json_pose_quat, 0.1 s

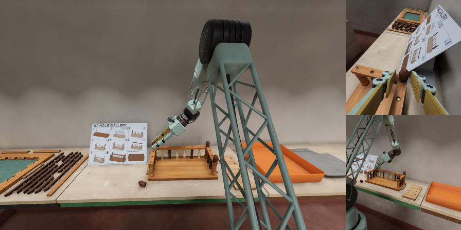R 771 39 1005, 17 73 -66, 97 -23 0, 46. Base. Head -21 20. Camera 67 177 1482, 88 -34 -34, -36 -93 0
{"arm": {"position": [0.771, 0.039, 1.005], "rotation": [0.255, -0.714, -0.567, -0.323], "gripper": 0.046}, "base": [0.000, 0.000, 0.000], "head": [-0.366, 0.349]}

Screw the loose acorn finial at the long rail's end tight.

{"arm": {"position": [0.772, 0.041, 1.006], "rotation": [0.229, -0.706, -0.618, -0.260]}}
